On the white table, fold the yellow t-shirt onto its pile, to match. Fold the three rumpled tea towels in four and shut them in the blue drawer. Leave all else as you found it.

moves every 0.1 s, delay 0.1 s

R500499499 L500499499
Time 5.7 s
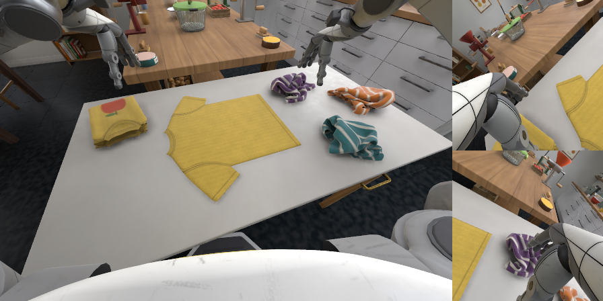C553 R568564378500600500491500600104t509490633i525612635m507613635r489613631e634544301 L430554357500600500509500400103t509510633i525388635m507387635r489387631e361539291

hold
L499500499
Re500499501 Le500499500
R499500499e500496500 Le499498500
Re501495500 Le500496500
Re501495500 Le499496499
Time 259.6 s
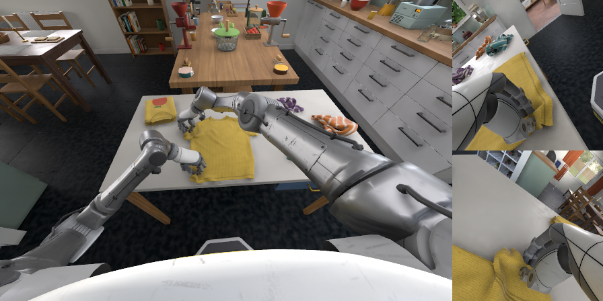C553 R448652396499600501400499506002t518546631i524563634m506564633r489564632e523572333 L464653333500600500401501485001t518455631i524439633m506436633r489437631e389628266

R505502497t499506498i499494499m500498500r500498500 L503502500t500493498i500505499r500502500
R505502496t499506498 L503502499t500493498
R505502497t500507498m500498500r500498500 L503502499t500492497m500502500r500502500
R504502497t500507498i500494498m500497500 L502502499500501501500t500491497i499505499m500502500
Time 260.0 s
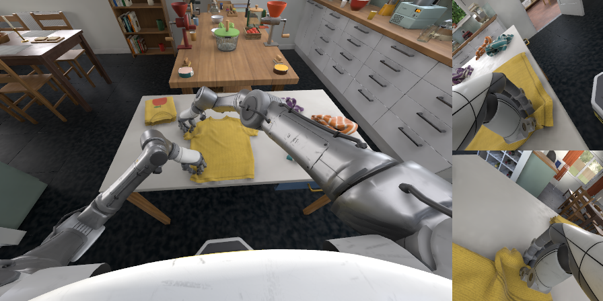C553 R448652396499600501400499506001t518546631i524563634m506563633r489562632e525571334 L464653333500600500401500485001t518456631i524440633m506438633r489439631e389629266

Rt500508498i500493498 Lt500491497m500502500
Rt500508498r500498499 L501502499500500500500t500490497m500502500r500501500
Rt500508497i499493498m500497500 L501502499t500490496i499506498m500503499r500501500
Rt500509496i499492497m500496499r500498500 Lt500489496
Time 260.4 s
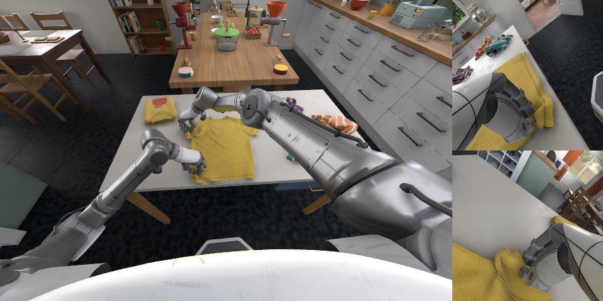C553 R448652396499600501400499506000t518546631i525562634m506562634r489560631e525570334 L464653333500600501401500486000t518456632i524440634m506439634r489441631e389628267

Rt500509496 Lt500489496r500501500
Rt500509496 Lt500489496
Rt500510496 Lt500489496
R504499497t500510496 L502500499500500501500t500489496
R505493498499500501500t500510496 L502496499500500502500t500489496
R506486498499500503500t500510496e513493506 L504491499499500504500t500489496
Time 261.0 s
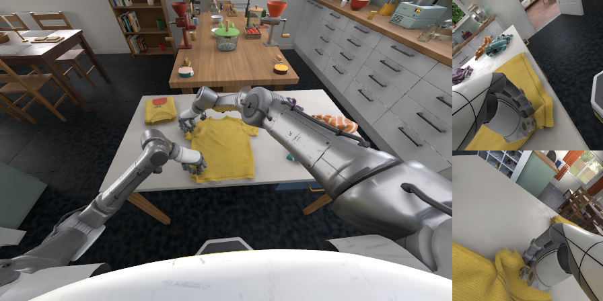C553 R449651396499600500400499506000t518546631i525562634m506561634r489559632e526568335 L465652333499600500401499486000t518455632i524440634m507439634r489441631e389628267

R508478498499501504500t500509496e520490509 L505486499499500505500t500489496i499507497m500503499r500501500
R512475499499501505500t500509497 L506484499500500505500t500489496
R514476499499500505500t500509497 L507485499500500506500t500489496
R516479499499500505500t500509497 L508487499499500506500t500489496
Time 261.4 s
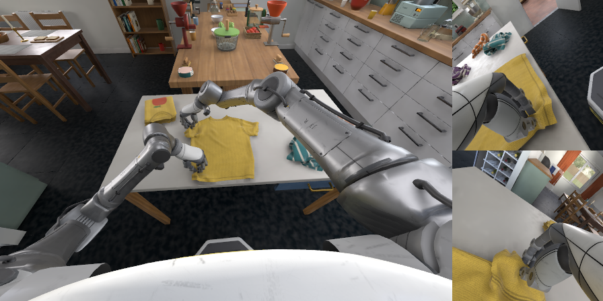C553 R453642396492600500401492507000t518546632i525562634m506561634r489559632e537561339 L466646333491600500401491485000t518455632i524439634m507439634r489442631e390626273

R519481499499500505500t500510496m500497499r500499500 L510489499499500505500t500489496
R523484500499500506500t500510496 L511491500499500505500t500489496i499508497
R525488500499500506500t500510496 L512492500500500505500t500489496
R526492500499500505500t500510496 L512495500500500506500t500489496
